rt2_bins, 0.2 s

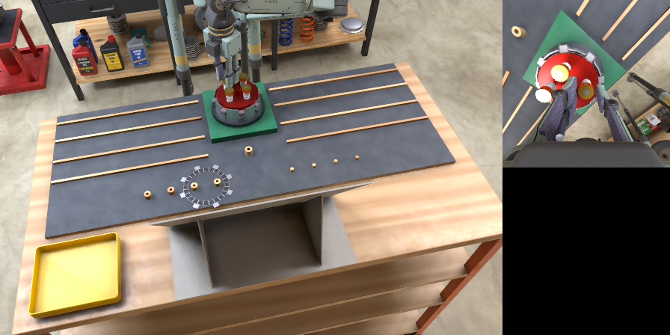R 510 -20 139, 0 0 -100, -77 -64 0, 31. Base. Camera 1438 -110 926, -60 10 -79, 20 98 -3

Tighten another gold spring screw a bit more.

0 128 128 132 128 128 128 175 128 128 128
